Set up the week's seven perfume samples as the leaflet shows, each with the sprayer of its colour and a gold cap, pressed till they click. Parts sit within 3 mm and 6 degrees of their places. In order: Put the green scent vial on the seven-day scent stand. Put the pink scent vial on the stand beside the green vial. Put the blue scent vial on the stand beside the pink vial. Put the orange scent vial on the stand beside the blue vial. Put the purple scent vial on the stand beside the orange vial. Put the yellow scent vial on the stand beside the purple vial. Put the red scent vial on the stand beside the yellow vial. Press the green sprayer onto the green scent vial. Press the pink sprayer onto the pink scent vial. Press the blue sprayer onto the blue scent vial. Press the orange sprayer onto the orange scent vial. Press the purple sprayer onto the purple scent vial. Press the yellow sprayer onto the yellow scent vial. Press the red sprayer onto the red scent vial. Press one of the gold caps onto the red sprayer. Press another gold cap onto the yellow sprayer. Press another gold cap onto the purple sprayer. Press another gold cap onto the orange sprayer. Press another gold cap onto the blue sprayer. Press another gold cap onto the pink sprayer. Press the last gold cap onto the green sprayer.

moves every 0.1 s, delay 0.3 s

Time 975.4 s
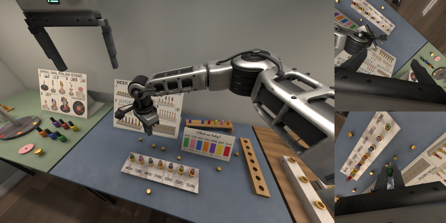C540 R477598328501600500435501576015e544526315 L455525323500600500401500485110e407492274

R481508488
R491507495
R498505498
hold
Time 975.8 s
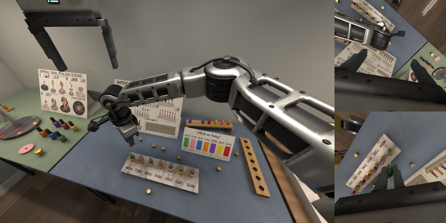C540 R463600318500600500435500576015e532529312 L455525323500600500401500485110e407492274

R501501500500499500500
hold
R500500500
R500501500
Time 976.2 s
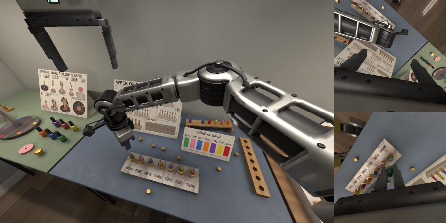C540 R461602317500600500434500576015e531530312 L455525323500600500401500485110e407492274

R500505500
R500510501
R500515501
R500519500
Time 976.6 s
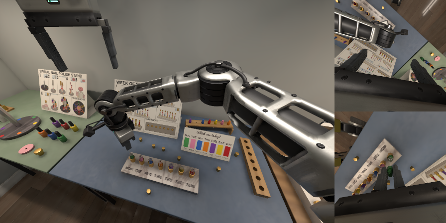C540 R461603317500600500434500575015e531530312 L455525323500600500401500485110e407492274

R500522500
R500521500
R500517500
R500512500
